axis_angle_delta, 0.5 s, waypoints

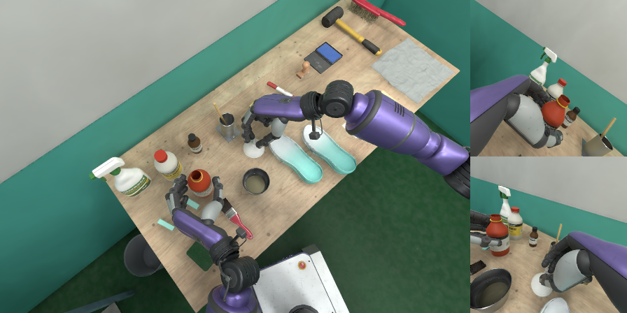R 823 -19 81, -16 39 -91, 82 56 10, 18, tips 27 61 218, 42 108 219, 11 103 219, -17 70 116, -37 69 105. L 737 234 103, 85 -35 -39, -38 -93 0, 89, tips 27 -23 218, 36 -138 219, 7 -138 219, -21 -139 213, -48 -137 191. Camera 467 182 996, 33 -11 -94, -36 -93 -2

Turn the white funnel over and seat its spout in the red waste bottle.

right position: 0.0 0.0 0.0; gripper: 0.0; thumb: -0.1 1.0 0.0; index: 0.0 -1.0 0.0; middle: 0.0 -1.0 0.0; ring: 0.0 0.0 0.0; little: 0.0 0.0 0.0
left position: 0.0 0.0 0.0; gripper: 7.2; thumb: 0.0 -0.9 0.0; index: 0.0 1.0 0.0; middle: 0.0 1.0 0.0; ring: 0.0 1.0 0.0; little: 0.0 1.2 0.0
